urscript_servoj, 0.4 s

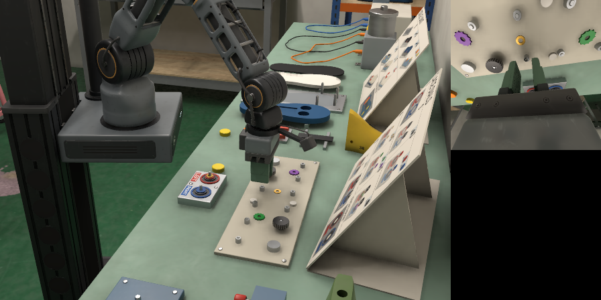R joints 41 31 106 0 42 -25, 399 -291 901, 0 0 -100, -27 -96 0, 24. Torso joints 502. Base. Camera 344 -1276 1469, -2 89 -46, 100 2 -1
servoj([0.7086, 0.5475, 1.8575, -0.0030, 0.7368, -0.4308])
rq_move(190)
set_torso([0.502])
set_base([0.000, 0.000, 0.0000])

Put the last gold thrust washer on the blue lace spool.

servoj([0.6729, 0.6453, 1.7097, 0.0035, 0.7828, -0.3999])
set_base([0.000, 0.000, -0.0003])
